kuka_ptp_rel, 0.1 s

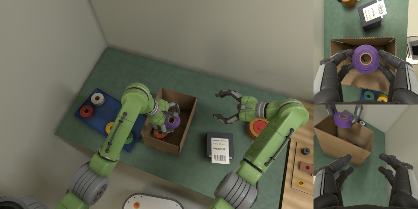R joints 31 9 68 30 115 -142 33, 578 -259 1113, 26 79 -56, 91 0 43, 66, tips 19 -41 147, 18 41 147, -18 41 147, -18 -41 146. L joints -23 -14 96 37 64 -126 60, 497 -72 1098, 13 -41 -90, -95 20 -22, 57, tips 18 36 146, 18 -36 146, -18 -34 146, -18 34 146. Torso joints 776. Base. Camera 189 -119 1901, 41 13 -90, 16 -98 -6

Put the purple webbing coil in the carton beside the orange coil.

R: PTP_REL {A1 0.00, A2 0.04, A3 0.43, A4 -0.44, A5 0.03, A6 -0.02, A7 0.04}
R: GRIP(66.5)
L: PTP_REL {A1 -0.04, A2 0.38, A3 -0.68, A4 0.04, A5 0.14, A6 -0.14, A7 0.21}
L: GRIP(42.0)
SET_torso({t1 -1.6})
